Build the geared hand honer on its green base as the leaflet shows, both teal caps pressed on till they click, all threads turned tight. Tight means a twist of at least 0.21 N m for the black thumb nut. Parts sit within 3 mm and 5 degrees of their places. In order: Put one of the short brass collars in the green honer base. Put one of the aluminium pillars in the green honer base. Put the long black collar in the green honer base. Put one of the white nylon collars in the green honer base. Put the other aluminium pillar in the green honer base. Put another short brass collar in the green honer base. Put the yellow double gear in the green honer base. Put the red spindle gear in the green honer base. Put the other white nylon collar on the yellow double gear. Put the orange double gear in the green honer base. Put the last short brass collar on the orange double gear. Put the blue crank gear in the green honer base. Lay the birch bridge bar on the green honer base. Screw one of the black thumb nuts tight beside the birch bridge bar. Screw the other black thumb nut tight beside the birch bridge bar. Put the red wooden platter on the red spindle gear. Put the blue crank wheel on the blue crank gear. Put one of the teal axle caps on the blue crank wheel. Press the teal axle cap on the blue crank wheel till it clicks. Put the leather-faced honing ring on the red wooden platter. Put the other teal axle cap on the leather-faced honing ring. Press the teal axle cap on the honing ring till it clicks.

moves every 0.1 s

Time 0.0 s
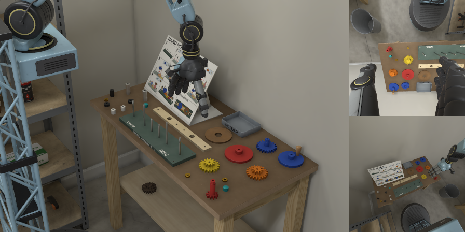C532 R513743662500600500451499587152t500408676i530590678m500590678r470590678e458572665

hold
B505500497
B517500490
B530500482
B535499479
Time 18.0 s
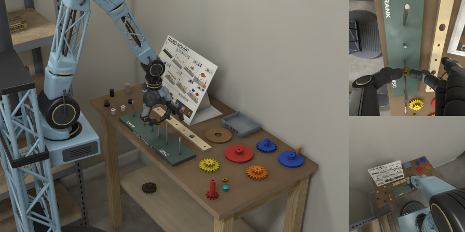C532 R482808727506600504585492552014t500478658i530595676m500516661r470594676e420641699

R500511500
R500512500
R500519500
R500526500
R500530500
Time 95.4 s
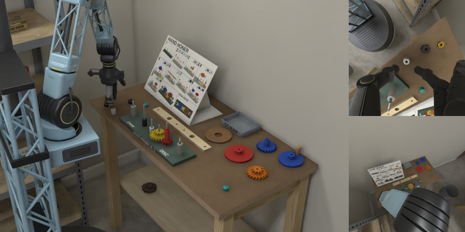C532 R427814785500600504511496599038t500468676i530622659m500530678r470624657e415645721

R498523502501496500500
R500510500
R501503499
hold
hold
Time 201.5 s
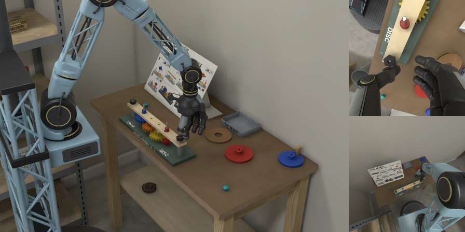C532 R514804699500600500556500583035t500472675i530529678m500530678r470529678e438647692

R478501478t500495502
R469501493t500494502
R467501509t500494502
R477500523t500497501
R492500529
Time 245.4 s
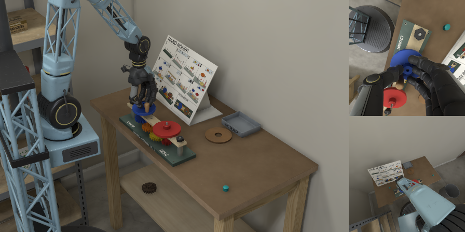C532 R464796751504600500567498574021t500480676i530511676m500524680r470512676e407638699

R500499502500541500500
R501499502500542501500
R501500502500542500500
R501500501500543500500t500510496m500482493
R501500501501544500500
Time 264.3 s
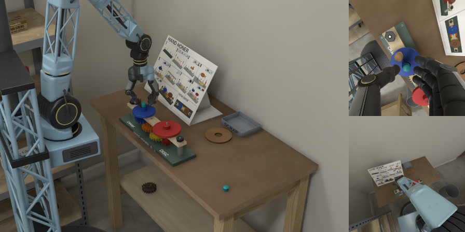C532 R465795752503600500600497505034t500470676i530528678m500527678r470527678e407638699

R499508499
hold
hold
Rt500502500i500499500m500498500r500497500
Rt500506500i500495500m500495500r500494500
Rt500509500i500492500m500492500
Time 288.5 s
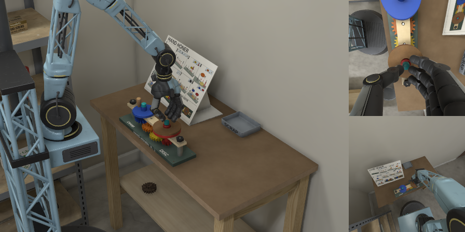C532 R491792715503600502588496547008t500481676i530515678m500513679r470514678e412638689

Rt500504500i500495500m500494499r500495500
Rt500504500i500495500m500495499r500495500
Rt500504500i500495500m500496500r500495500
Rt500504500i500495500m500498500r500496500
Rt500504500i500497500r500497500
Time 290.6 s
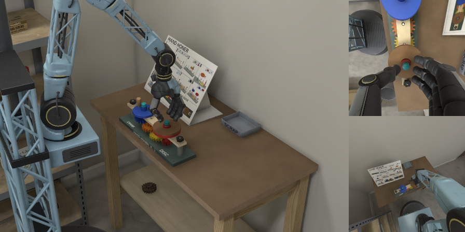C532 R491792715503600502588496547032t500472676i530526678m500527678r470526678e412638689

Rm500502500
hold
hold
R500505499
R500510499
R500513500
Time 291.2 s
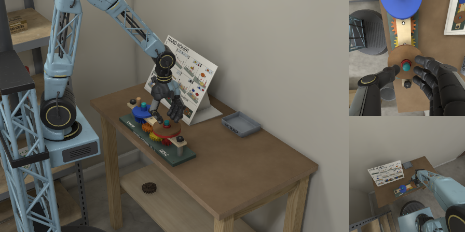C532 R491794714503600502588496547033t500470676i530527678m500527678r470528678e414639689

R500512500
R499508500
hold
R500500500
hold
Rt500502500i500499500m500498500r500499500
Rt500505500i500495500m500495500r500495500
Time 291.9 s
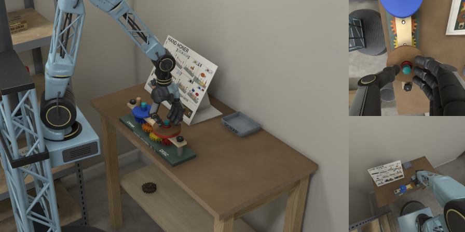C532 R490797715503600502588496547032t500471676i530527678m500527678r470527678e417639689

Rt500509500i500492500m500491500r500492500
Rt500505500i500490500m500495500r500490500
Rt500505500i500495500m500495500r500495500
Rt500502500i500496500m500496500r500496500
Rt500503499i500501500m500498500r500501500
Rt500505498i500500499m500498499r500500499
hold
R500498500t500506498i500498499m500496498r500498499
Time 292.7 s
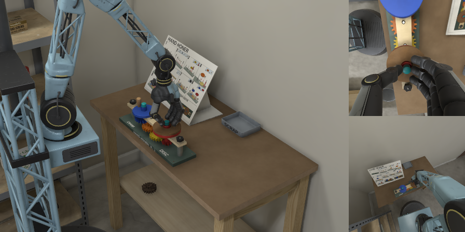C532 R490797714503600502588496547018t500478676i530518677m500520678r470518677e417639689

R500496500m500496499
Rt500505499i500499500
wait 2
Rm500495498
Rt500503499m500496499
R501499500t500501500m500499500
R501498500t500499500m500501500
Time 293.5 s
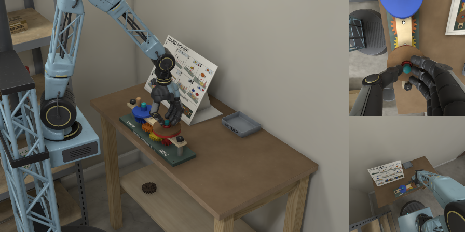C532 R490796714503600502588496547018t500478676i530517677m500520679r470517677e416639689

R500498500i500501500r500501500
R500498500i500502500m500502500r500502500
Rt500499499m500502500
R500498500t500497500i500504500m500504500r500504500
R499495500t500493500i500507501m500507500r500508501
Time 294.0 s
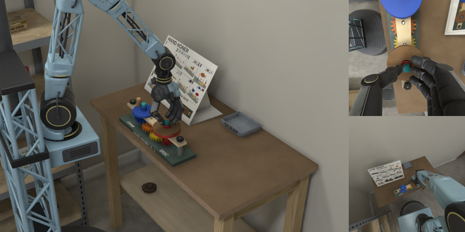C532 R491795715503600502588496547023t500476676i530519677m500522679r470519677e415639689

R499488500t500490500i500511501m500509500r500511501
R496475499t500489500i500513501m500510500r500513501
R492463497t500488500i500514501m500511500r500513501
R483459494t500489500i500512500m500511499r500512500
R478463493
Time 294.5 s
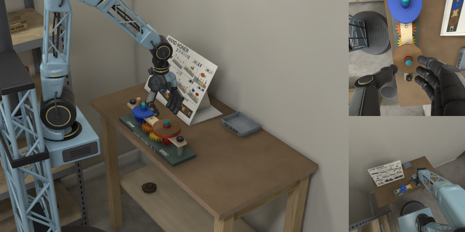C532 R487782713504600502588496547051t500462676i530536678m500537679r470536678e401636686

R480473494
R486484495m500501500
R493494498
R498498499
hold
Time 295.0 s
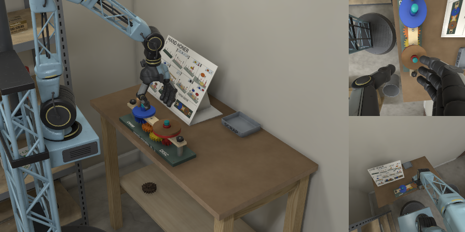C532 R481774711503600502588496547059t500458676i530540678m500540678r470540678e388636684

hold
hold
hold
hold
hold
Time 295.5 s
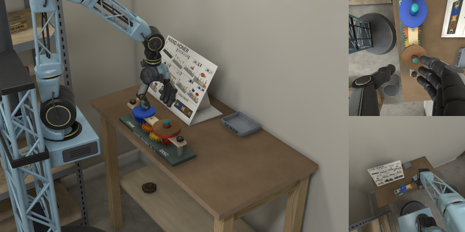C532 R481774711503600502588496547059t500458676i530540678m500540678r470540678e389636684

hold
hold
hold
hold
hold
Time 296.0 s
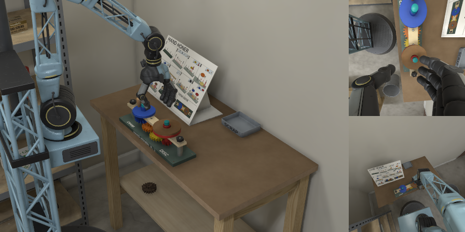C532 R481774711503600502588496547059t500458676i530540678m500540678r470540678e389636684

done
